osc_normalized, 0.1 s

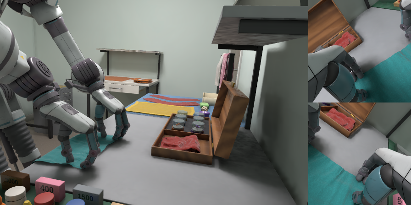R 427 -301 801, 0 0 -100, 99 -13 0, 29, tips 21 33 153, 30 82 155, 5 82 154. L 467 -101 800, 1 -1 -100, -97 25 -1, 30, tips 21 -32 153, 30 -82 154, 6 -82 154. Camera 648 -844 1096, -3 98 -22, 100 5 6

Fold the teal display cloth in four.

[0.038, -0.011, 0.000, 0.000, 0.000, 0.000, 0.56, 0.000, 0.000, 0.000, 0.000, 0.000, 0.000, 0.000, 0.000, 0.000, 0.047, -0.008, 0.000, 0.000, 0.000, 0.000, 0.51, 0.000, 0.000, 0.000, 0.000, 0.000, 0.000, 0.000, 0.000, 0.000]
